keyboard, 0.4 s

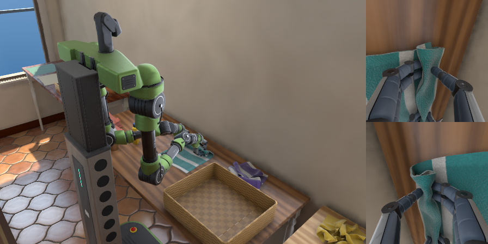R 137 1084 1590, 38 87 33, -66 50 -56, 15, tips 0 -16 145, 12 16 146, -12 16 146. L 25 1084 1710, 38 87 32, 65 -50 57, 15, tips 0 16 145, 12 -15 146, -12 -15 147. Base. Camera 1920, 0 48 88, 100 -1 0

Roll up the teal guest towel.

R> a1 k1 x15 thumb 0 10 -4 index 0 -8 -3 middle 0 -8 -3 L> x15 thumb 0 -8 -3 index 0 7 -2 middle 0 7 -3
